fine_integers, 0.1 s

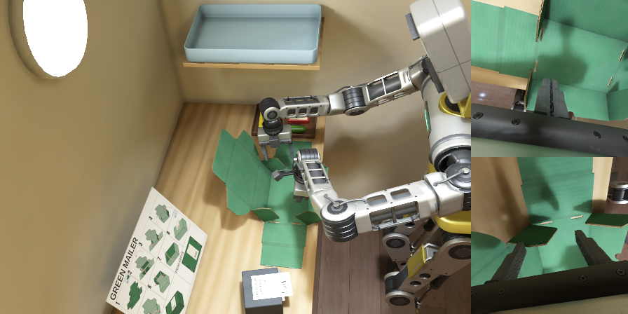R 533 -159 98, -11 8 -99, -99 -7 11, 80. L 452 33 113, 14 -6 -99, -1 -100 6, 2. Base. Camera 374 1007 1421, 18 -65 -74, -98 -15 -11
53342,-15855,9843,22770,-21300,-2198,8048,45151,3263,11299,30762,-144,2225,183,0,0,0

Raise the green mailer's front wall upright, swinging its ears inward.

52670,-16050,8423,22399,-21055,-2651,7998,40411,5133,11202,30726,-259,1802,7,-13,-3,0
